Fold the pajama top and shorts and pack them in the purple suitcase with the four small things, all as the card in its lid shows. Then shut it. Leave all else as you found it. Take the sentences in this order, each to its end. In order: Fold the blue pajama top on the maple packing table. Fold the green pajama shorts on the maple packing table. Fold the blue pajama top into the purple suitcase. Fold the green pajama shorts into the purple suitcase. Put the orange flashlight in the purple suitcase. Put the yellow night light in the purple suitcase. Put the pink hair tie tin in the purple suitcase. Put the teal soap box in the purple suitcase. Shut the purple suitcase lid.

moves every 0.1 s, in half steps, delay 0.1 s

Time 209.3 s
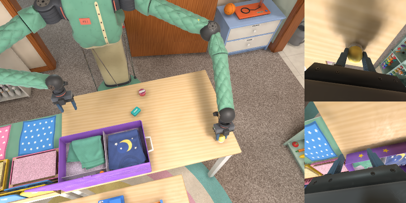C559 R360776407504597476598500519070e234706445 L589812369504597476598501519041e574716502

hold
hold
L498476502
L496454502
L492444503
L486446501
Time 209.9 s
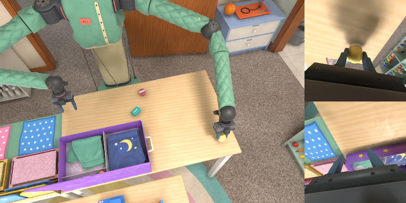C559 R360776407504597476598500519070e234706445 L589806369504597475598501519041e575714504

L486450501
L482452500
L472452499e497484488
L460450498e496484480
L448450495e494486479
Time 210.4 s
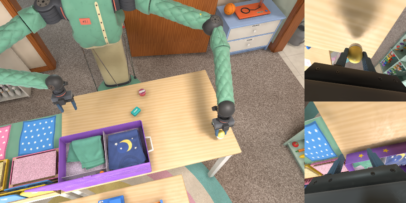C559 R360776407504597476598500519070e234706445 L584794369504597475598501519041e577709506

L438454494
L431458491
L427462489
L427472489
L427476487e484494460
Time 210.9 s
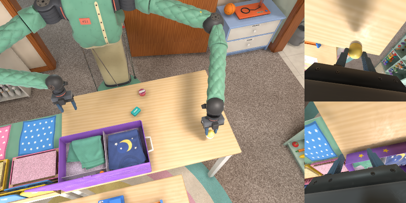C559 R360776407504597476598500519070e234706445 L566783367504597475598500519037e577705505

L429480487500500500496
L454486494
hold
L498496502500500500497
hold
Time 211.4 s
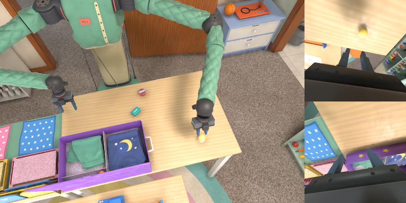C559 R359776407504597476598500519070e234706445 L555780364504597476598500519030e576703501

L500496504500500500514
L505504513
L510512523500500500525
L513520527
L514522525500500500531
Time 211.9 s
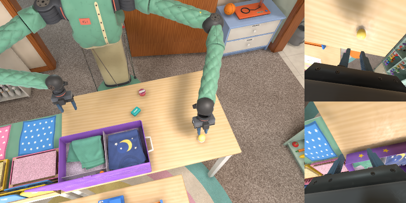C559 R359776407504597476598500519070e234706445 L556783367504597476598500519030e577704503

L510524519
L507524513500500500535
L505528509
L504530504500500500506
L504532504
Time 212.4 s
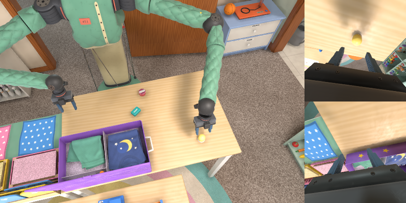C559 R360776407504597476598500519070e234706445 L559791371504597476598500519066e578707507

L502534504e490514481
L500522504
hold
L498498502
hold
L498496502
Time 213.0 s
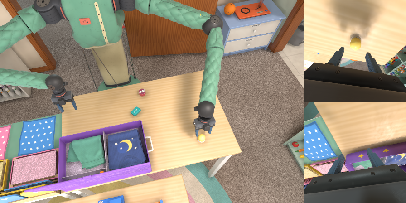C559 R360776407504597476598500519070e234706445 L560797371504597476598500519066e577709506

hold
L498502502500500498496
L496520502
L496536502500500500497
L498544500
L498544500
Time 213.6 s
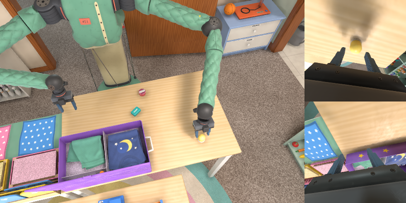C559 R360776407504597476598500519070e234706445 L560803371505597476598500519059e576711505

L498542502
L498536502
L498530502e486516477
L498516502498500500497
hold
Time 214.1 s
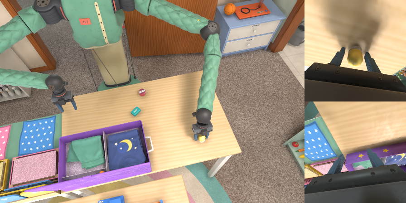C559 R360776407504597476598500519070e234706445 L560815371504597476598500519059e574716502

L500498502
L498496500500500500493
hold
hold
L500496502500500500493
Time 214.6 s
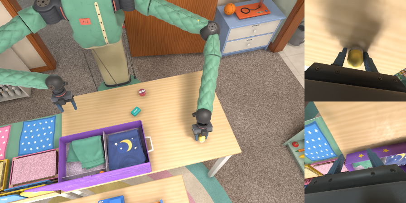C559 R360776407504597476598500519070e234706445 L560815371504597476598500519049e574716502

hold
L498496504500500498493
L498496502
L498496502500500500493
hold
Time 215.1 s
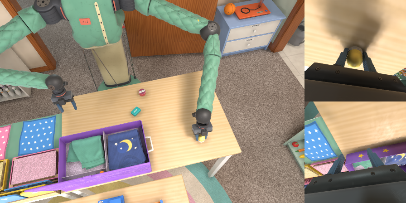C559 R360776407504597476598500519070e234706445 L560815371505597476598500519043e574716502

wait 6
L500496502
hold
hold
L500492502
L498488502
L498480502
L498476502
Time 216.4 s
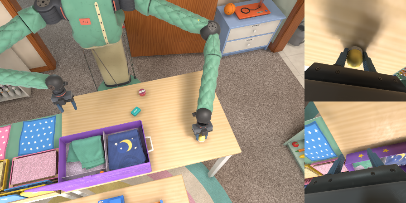C559 R360776407504597476598500519070e234706445 L560814371505597476598500519042e574716503

L496476502
L496478502
hold
hold
hold
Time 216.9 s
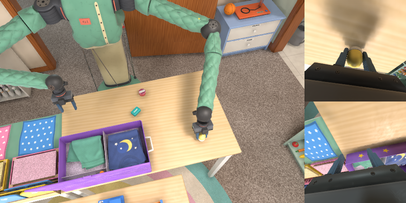C559 R360776407504597476598500519070e234706445 L559810371505597476598500519042e575714504

hold
L488488499
L478482498
L472480495
L468480495
L467478493e488496475
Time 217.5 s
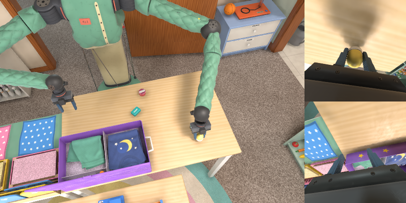C559 R360776407504597476598500519070e234706445 L554807370505597476598500519042e575713502

L465478493e488492475
L461476492
L456478494
L451474491
L445472487
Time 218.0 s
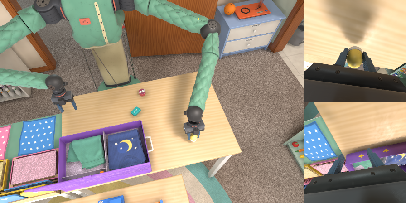C559 R360776407504597476598500519070e234706445 L545802368505597476598500519042e574711499

L439472484
L437472486
L433472485e478496460
L433472485e474496453
L431472485e472500453
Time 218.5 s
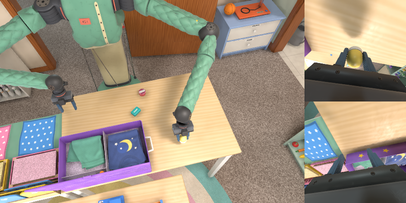C559 R359776407504597476598500519070e234706445 L528796363505597476598500519042e570710493

L429472483e472502455
L429474483e469502451
L433480485e468504453
L435482486e468504455
L433484485e465504450
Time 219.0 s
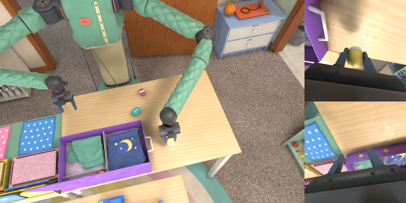C559 R359776407504597476598500519070e234705445 L509790359505597476598500519042e565709483

L433482483e464504452
L435484486e464506454
L437486486e462506454
L435486486e460508454
L435486486e459504452
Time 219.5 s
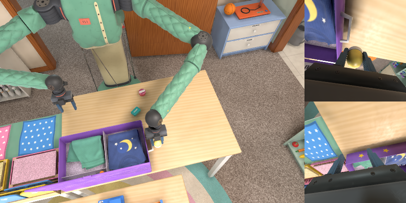C559 R359776407504597476598500519070e234706445 L491786354505597476598500519042e557708473

L435488486
L435488484
L437490484
L437494486
L435496486e448506453
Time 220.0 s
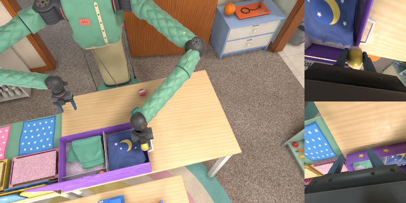C559 R359776407505597476598500519070e234706445 L473784349505597476598500519042e548709463

L433496483e446504453
L432496481e442510452
L432496481e440516454
L430494479e438508454
L430498481
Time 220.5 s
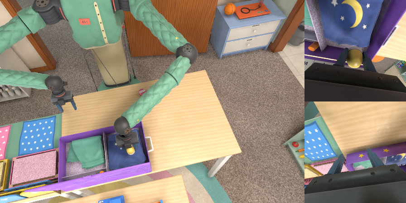C559 R359776407505597476598500519070e234706445 L452784343505597476598500519042e533709450

L430496479
L430494479
L432496479e430510459
L430498477e427508461
L432496475e425510463
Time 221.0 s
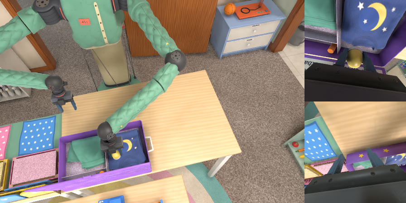C559 R359776407505597476598500519070e234706445 L434784337505597476598500519042e520710442

L438496478e427510465
L444496480
L448496479
L454496479
L458496480
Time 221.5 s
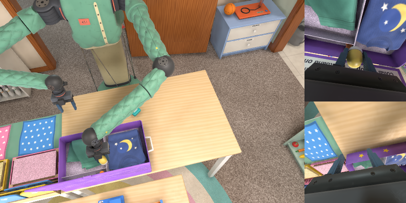C559 R359776407505597476598500519070e235706445 L418784330505597476598500519042e505711435

L464498480
L466500479e439508482
L470504479e436508480
L472506475
L476508476
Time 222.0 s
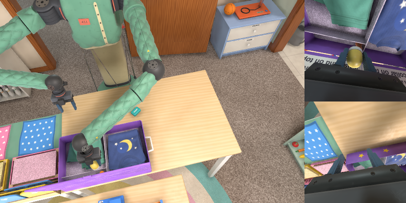C559 R359776407505597476598500519070e235706445 L407785324505597476598500519042e492712430

L476510476
L480512474
L484512474
L486510477
L493504487
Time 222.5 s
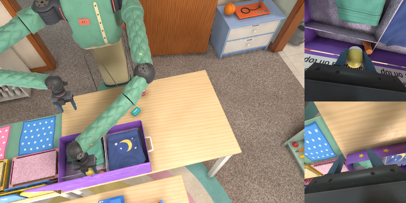C559 R359776407505597476598500519070e235706445 L402790316505597476598500519042e480715428

hold
L504496502
hold
L502498502
L502508502
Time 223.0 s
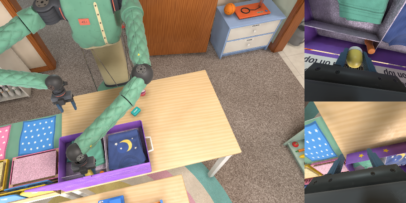C559 R359776407505597476598500519070e235706445 L401790315505597476598500519042e477715427

L502522500
L504532500
L504538502e466526501
L504540504e466526501
L504540504
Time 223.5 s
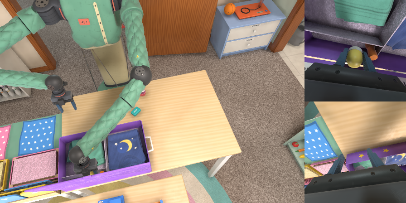C559 R359776407505597476598500519070e235706445 L401800314505597476598500519042e474720428

L502540504
L502538504
L502532502
L502528502
L502520504
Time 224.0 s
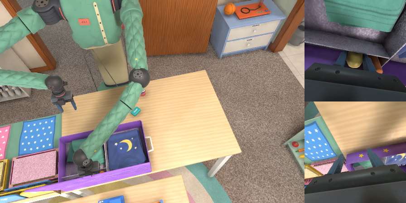C559 R359776407505597476598500519070e235706445 L402810314505597476598500519042e472725429

L502512504
L502508502
L502504502
L502500504
hold
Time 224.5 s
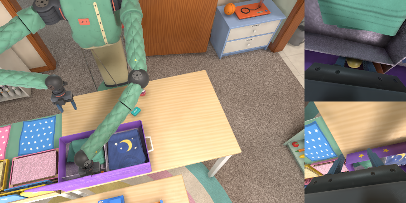C559 R359776407505597476598500519070e235706445 L402814314505597476598500519042e470728429

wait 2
L502498502500500500510
L502498502500500500504
hold
L502494504
L502484504
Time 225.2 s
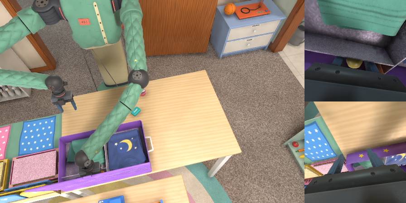C559 R359776407505597476598500519070e235706445 L402814314505597476598500519049e470728429

L502472504e478490494
L500458504
L500448502
L500444504
L500438504
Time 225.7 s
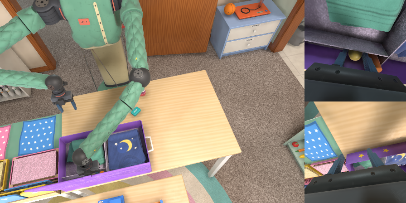C559 R359776407505597476598500519070e235706445 L401807315505597476598500519046e473723428

L499434506
L499430512e497470494
L504430520
L507438527
L506462521
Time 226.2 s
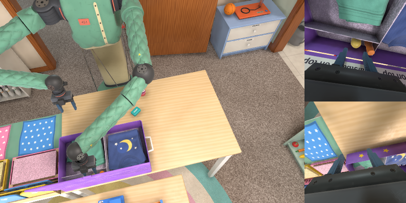C559 R359776407505597476598500519070e235706445 L401789317505597475598500519046e479714428

hold
L500498502
hold
hold
hold
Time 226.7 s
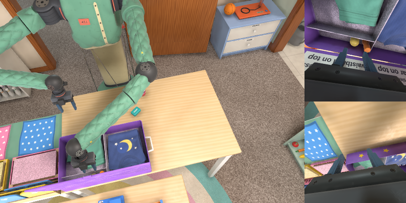C559 R359776407505597476598500519070e235706445 L402785319505597476598500519046e482712428

L504494504
L506494505
L504496504
hold
hold
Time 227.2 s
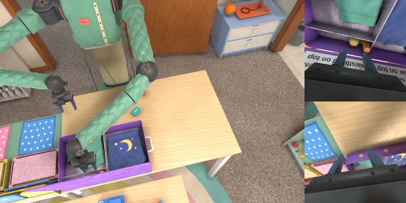C559 R359776407505597476598500519070e235706445 L402785319505597476598500519046e483712428

hold
R504496504 L515482514
R505496507 L530468525
R509496507 L539462530
R513498509 L539464532e535486509
R515498510 L541468530e533488509
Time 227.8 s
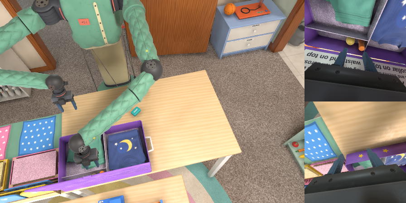C559 R360776407505597476598500519070e235706444 L407780323505597475598500519046e491710430

R515498512 L545472533e537492512
R517498512 L549480535e539500514
R521496512 L557480538e545498516
R525496514 L562482540e550498521
R530498517 L572484543e560498528
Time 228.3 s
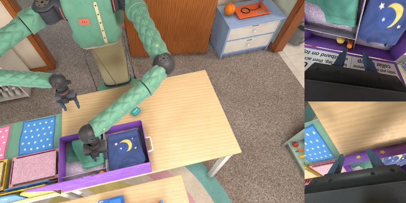C559 R364776410505597476598500519070e239707441 L420774332505597475598500519046e507706435

R540498522 L578484544
R548500527 L582484546
R557502530 L586486549
R563502532 L588488549e566494545
R571502537 L594488549
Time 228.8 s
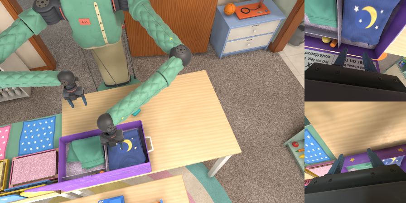C559 R376777415504597476598500519070e249710432 L441770343504597475598500519046e528704446

R575502537 L592486549
R580504540e590518446 L593488551
R582506542e595518449 L593490551
R584506542e599528455 L592492549
R584506544e600530460 L588492549
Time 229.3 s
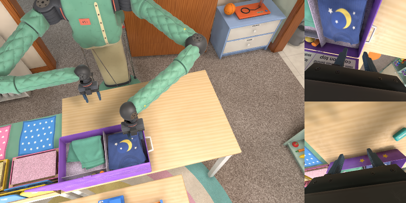C559 R397779425504597476598500519070e271715418 L467768356505597475598500519046e550701464

R584506544 L586492547
R582506542 L580492544e543496554
R579506540 L576492544
R573506539 L568494541
R567508537 L561494536
